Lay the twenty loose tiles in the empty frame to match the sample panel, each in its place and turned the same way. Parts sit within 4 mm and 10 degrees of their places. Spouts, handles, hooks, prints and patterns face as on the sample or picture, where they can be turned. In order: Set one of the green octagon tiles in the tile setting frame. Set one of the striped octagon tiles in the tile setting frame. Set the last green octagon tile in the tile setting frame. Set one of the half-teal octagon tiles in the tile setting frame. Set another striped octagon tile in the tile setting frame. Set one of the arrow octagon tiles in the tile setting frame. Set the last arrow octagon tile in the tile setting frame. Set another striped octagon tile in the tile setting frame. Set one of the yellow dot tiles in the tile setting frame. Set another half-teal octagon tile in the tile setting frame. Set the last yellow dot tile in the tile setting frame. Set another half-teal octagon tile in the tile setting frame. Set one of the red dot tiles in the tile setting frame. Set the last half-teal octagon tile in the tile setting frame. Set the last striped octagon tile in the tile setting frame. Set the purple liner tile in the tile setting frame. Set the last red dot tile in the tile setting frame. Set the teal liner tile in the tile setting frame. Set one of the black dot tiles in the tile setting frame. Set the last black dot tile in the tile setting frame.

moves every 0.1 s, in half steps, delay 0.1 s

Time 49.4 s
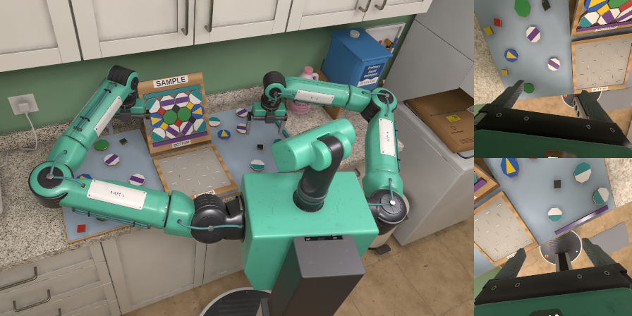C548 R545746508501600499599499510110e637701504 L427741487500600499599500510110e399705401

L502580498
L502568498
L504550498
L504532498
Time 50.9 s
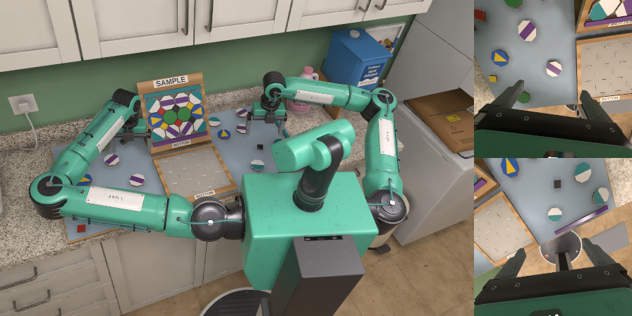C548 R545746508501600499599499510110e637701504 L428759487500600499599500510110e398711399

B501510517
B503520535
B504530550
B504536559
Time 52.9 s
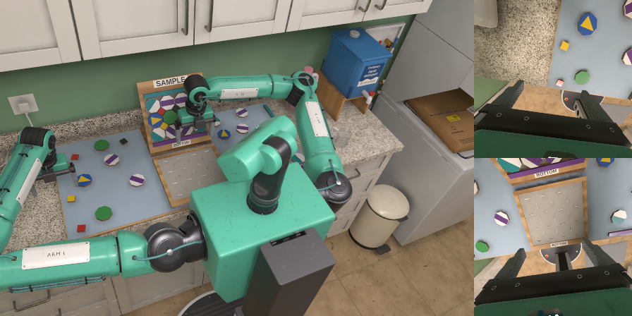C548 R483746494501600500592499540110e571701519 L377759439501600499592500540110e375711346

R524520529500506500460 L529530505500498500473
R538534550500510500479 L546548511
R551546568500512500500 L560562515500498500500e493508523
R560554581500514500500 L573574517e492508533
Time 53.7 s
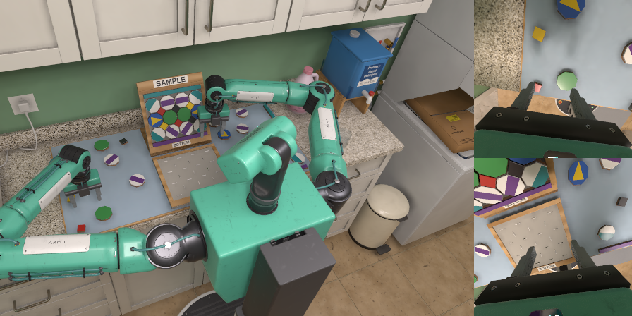C548 R500763519501600500597499525068e592712522 L398782444500600499590500543069e373712356

R565552591502516500500e552522496 L539542507e494510535
R565550591502516500500 L525530505502498500500
R565548591502516500500 L512520501
R566544593500516500500 L506506501
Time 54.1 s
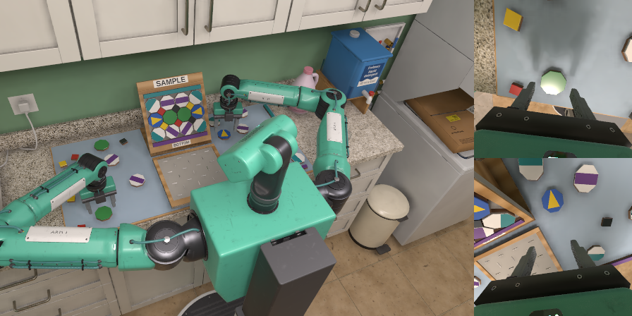C548 R515776542501600499599499512068e606719520 L407793446500600499590500544069e372713364

R565544591500514500500
R563540585502514500500
R553538572502512500500
R541534557502510500500
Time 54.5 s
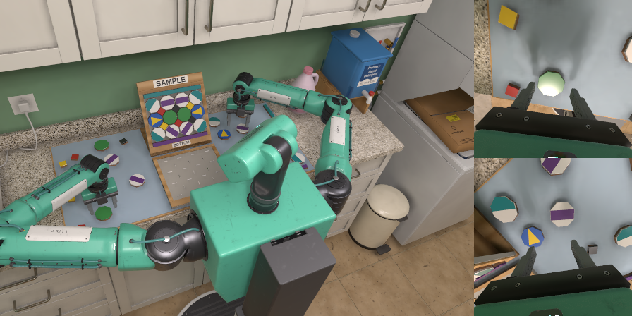C548 R527785559501600499600499502068e610723519 L407794446500600499590500544069e372714364

R531532541502508500500
R517526524502506502500
R509518509
R504508502500502500500
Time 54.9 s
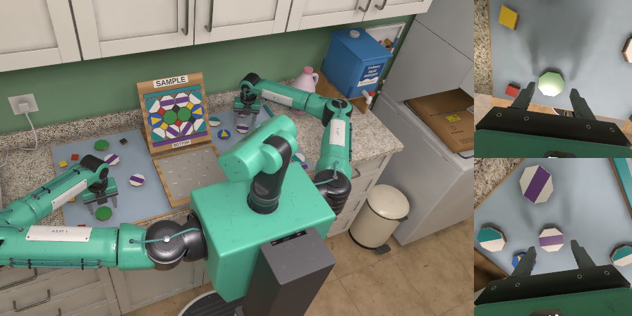C548 R534792569501600500600499495068e611726519 L407794446500600499590500544069e372714364

hold
R500498498
hold
hold
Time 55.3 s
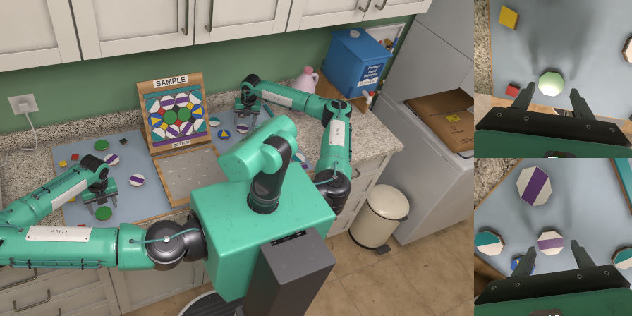C548 R534793570501600500600499495068e611727519 L407794446500600499590500544069e372714364

L502498498
L500498498
R502496496 L500500496
hold
L502498498
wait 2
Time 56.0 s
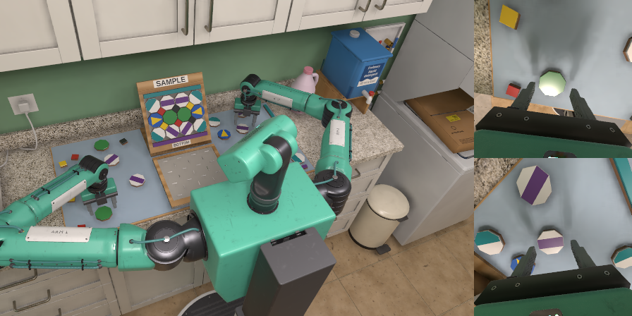C548 R534793569501600500600499495068e612727519 L407794446500600499590500544069e372714364

L500508498500502500500
L498518498
L498522498
L500520498
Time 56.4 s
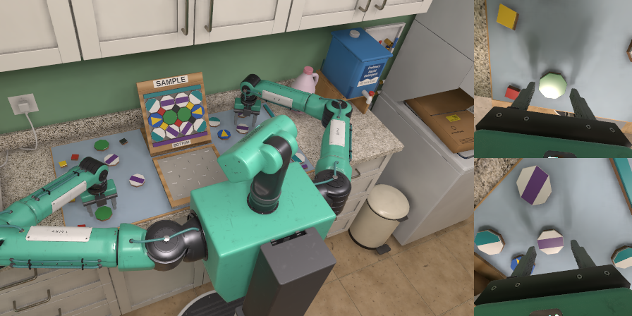C548 R534793569501600500600499495068e612727519 L406797446501600499590500543069e371714364

L502514498
L502510498500500502478
hold
hold
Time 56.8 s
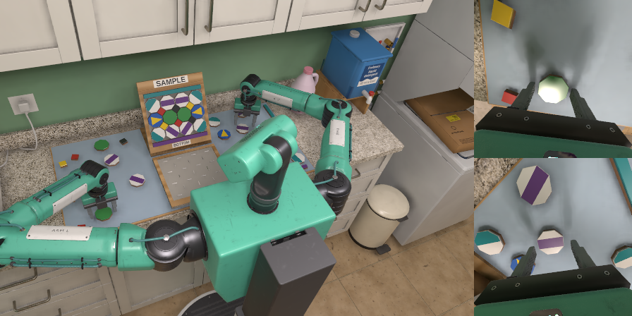C548 R534793569501600500600499495068e612727519 L406800446500600499590501543055e371715365

hold
L502496500
L502480500
L506462503500496500500
L526448515500488500500
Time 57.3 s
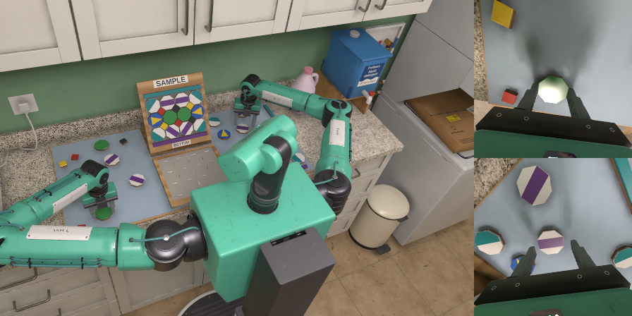C548 R534793569501600500600499495068e612727519 L406798446500600499590500543055e371715365

L548444532500482500500
L572460550498478500500e503464594
L588478562498474500500e508464618
L593490567500472500500e517472627
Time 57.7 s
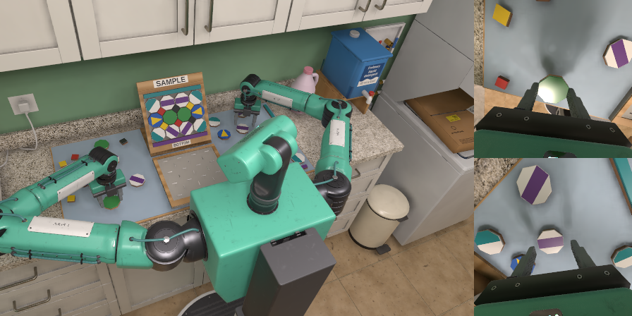C548 R534793569501600500600499495068e612727519 L415788453500600499584501554055e372710375

L595496567502472500500e525480626
L594496565502472500500e533484623
L594498565502472500500e541488620
L595498567502474500500e551492619
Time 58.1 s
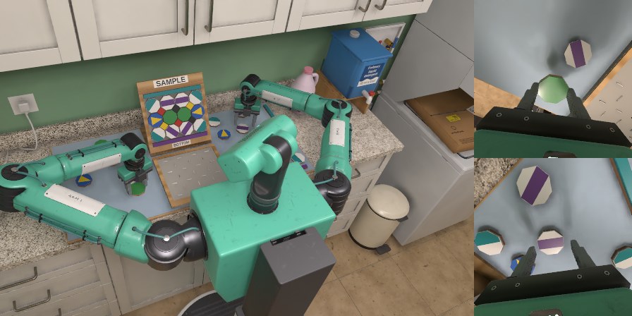C548 R534793570501600500600499495068e612727519 L438787470499600498569502573055e379704409

L595498567500474498500e556496612
L592498565500472498500e561498603
L588498562502474500500
L579502555502476500500
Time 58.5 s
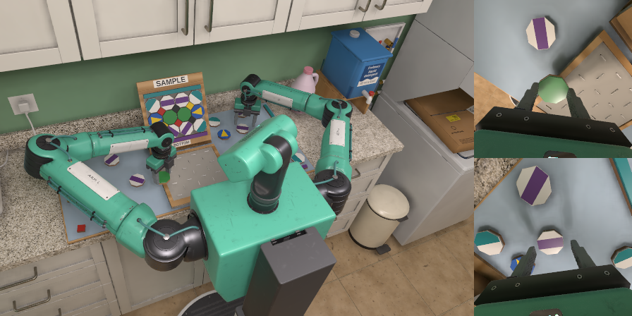C548 R535793570501600500600499495068e612727519 L456787483499600498554502584055e389703427

L570506548502480500500
L555514538502484500500
L540516529502488500500e537508540
L524516515502490500500
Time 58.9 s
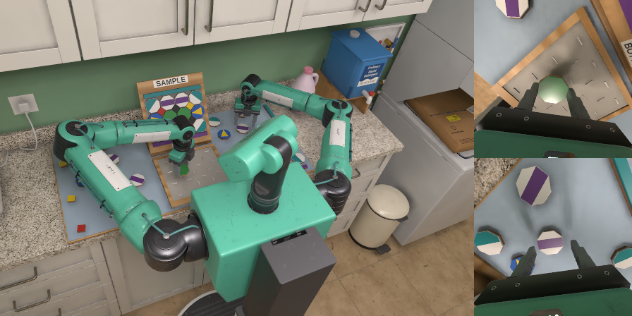C548 R535793570501600500600499495068e612727519 L472790495499600499540502592055e403705444

L511514505
L502508500500498500500
hold
hold
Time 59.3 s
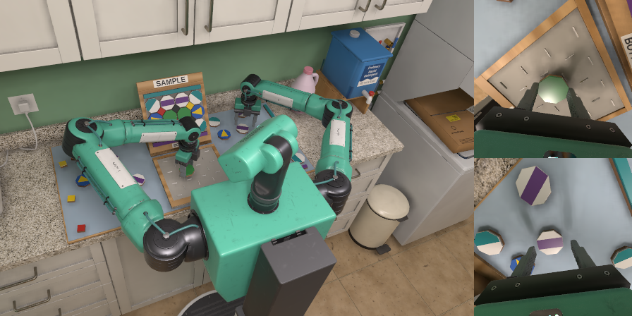C548 R535793570501600500600499495068e612727519 L475793497499600499536502593055e405706446

hold
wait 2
L496498497
hold
hold
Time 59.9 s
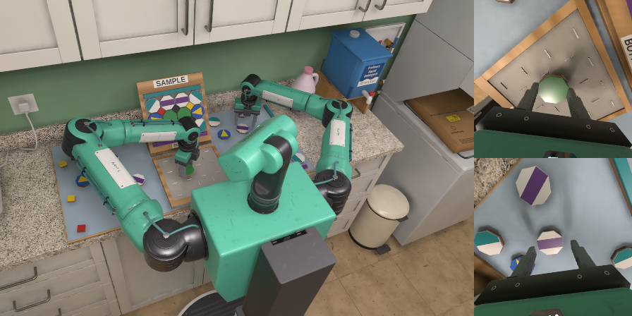C548 R535793570501600500600499495068e612727519 L474793497499600499536502593055e405706446

hold
R498502498500502500500
R494508499500504500500
R494512497500504500500 L502506498
R496512497502504500500 L502512498500500498500
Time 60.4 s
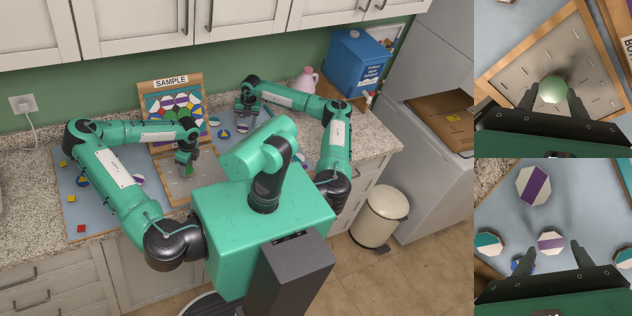C548 R534794570501600499600499493068e611727519 L474793497499600499536502593055e405706446

R498514498 L502514496
R500516498 L500512496
R502516498e494502501 L500510496502500500500
R502512498500500500478 L500508498502500500510
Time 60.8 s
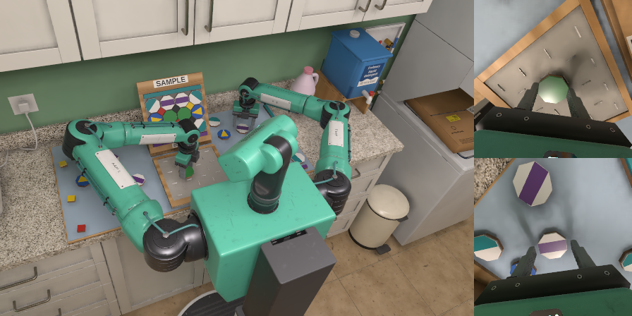C548 R533798570501600500600499491068e610729519 L475796497500600499536501593055e404708446

L500504498500500500507
hold
R500498498
R500494498 L500494496
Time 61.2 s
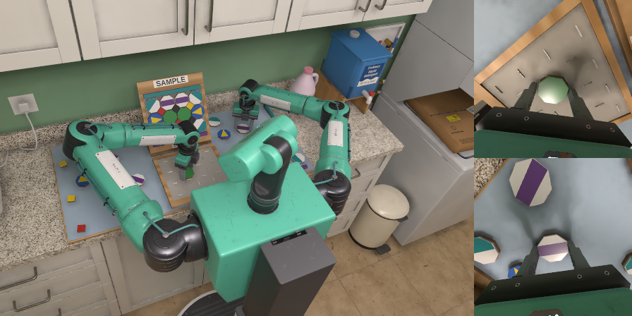C548 R534800570501600500600499491055e610729519 L475797497500600499536501593062e405709446

R500478496500498500500 L498478496
R497460490500492500500 L488460497500502500500
R486446467500480500500 L456456499500506500500
R473444441500468500500 L420460502500510500506e458484455
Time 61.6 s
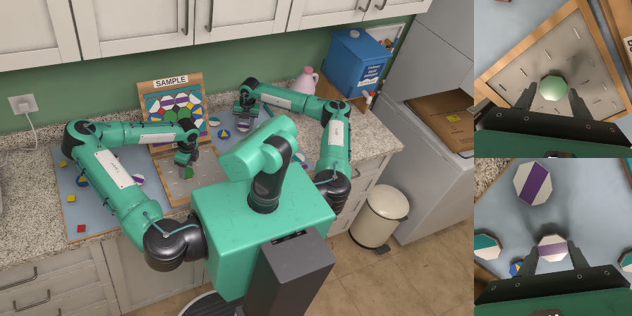C548 R533794569501600500600499496055e611726519 L473792497500600499538501593062e401706443

R459458414500460500500 L392474505500512500500e449488442
R452476399500456500500 L380490510500514500500e448502440
R451492391500454500500 L377498517500514500500e458512449
R451498391498454500500 L378500525500514500500e467514458
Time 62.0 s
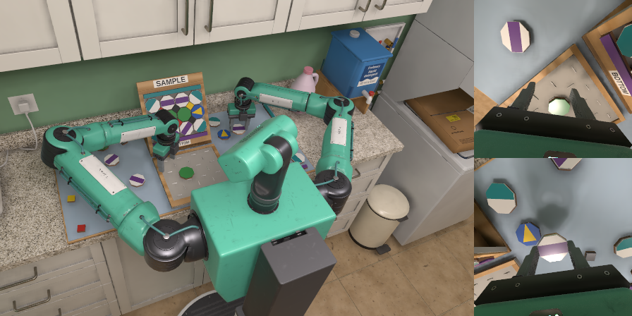C548 R524787550500600501596499527055e612723519 L449787499500600499546501589068e391705430

R450500389498454500500 L379500531500514502500e476514469
R450498389498454500500 L382498536500514502500e486514482
R451498391500454500500 L384498542500514500500e493516493
R451498391500454500500 L387498548502514500500e501518506
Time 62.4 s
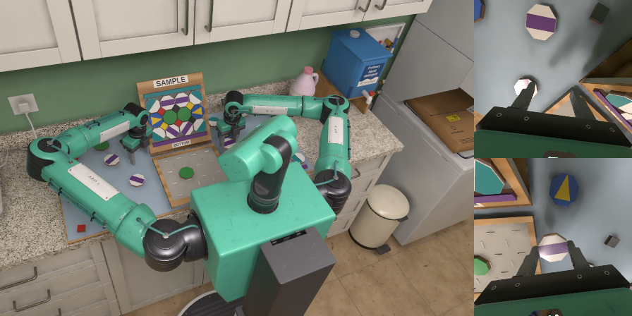C548 R515787529500600500584500555055e607723520 L426787505500600499554501584068e387707425

R451498393500454500500 L392498555502512502500
R453500395498456500500 L397498561500512502500
R458504404498460500500 L408502559500512502500
R464506416500464500500 L422506556502512502500
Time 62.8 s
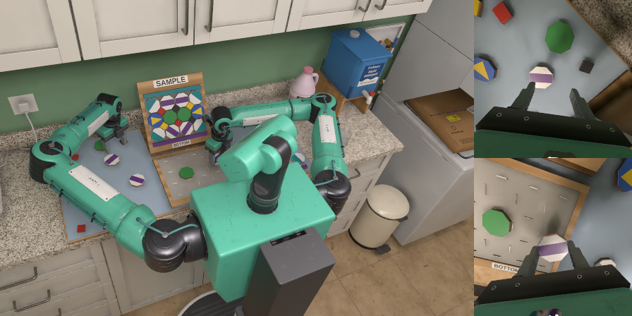C548 R503788503500600500557500582055e592724522 L399788519501600498563501578068e389713430

R472512433500470500500 L439514548502510502500
R480516448500476500500 L458520535500508502500e536528546
R490518469498486500500 L478520521e529520537
R496514484498492500500 L493516511502502502500e517516522
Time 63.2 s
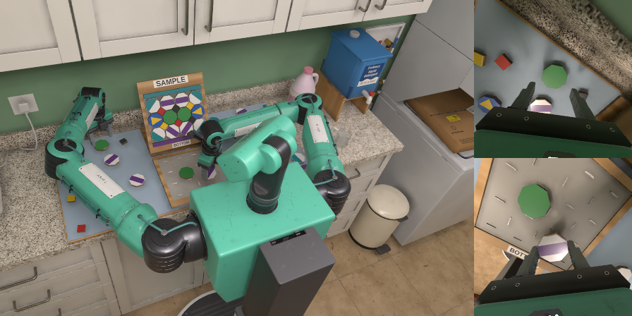C548 R497790491501600500540499592055e584725522 L387791527501600498568501573068e394717436

R501508494500496500500 L500508504502502502500e510514513
Le507508509
hold
hold
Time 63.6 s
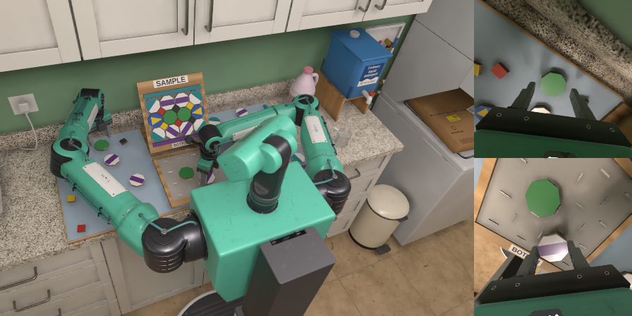C548 R497792489501600500536500593055e582726522 L385793529500600499569500572068e396719438

hold
hold
L504498500
R502498500 L506498499
hold
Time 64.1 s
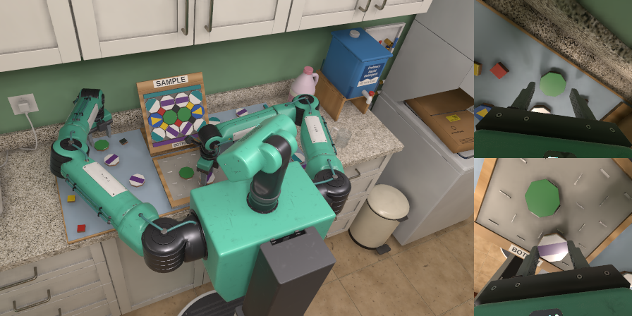C548 R497793489501600500536500593055e582726522 L386794529500600499569501572068e396719438

L504496498
hold
hold
R500506498 L502508498
R498512496 L500518496500502500500
